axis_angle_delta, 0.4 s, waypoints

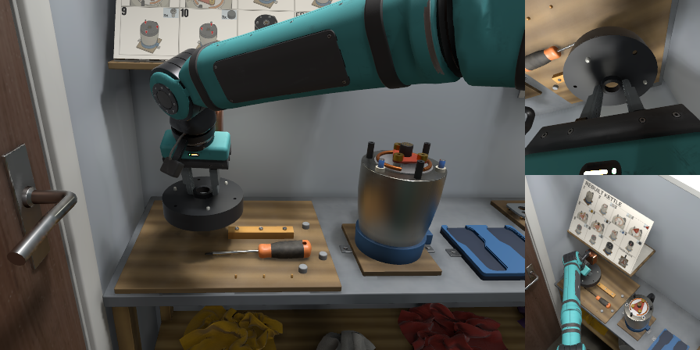R 371 445 138, 37 8 -92, -20 98 0, 36. Base. Camera -226 185 451, 89 22 -41, 25 -97 3

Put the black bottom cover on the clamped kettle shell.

position: -2.2 -11.1 7.9; rotation: 0.01 0.05 -1.00 28.1; gripper: 2.8
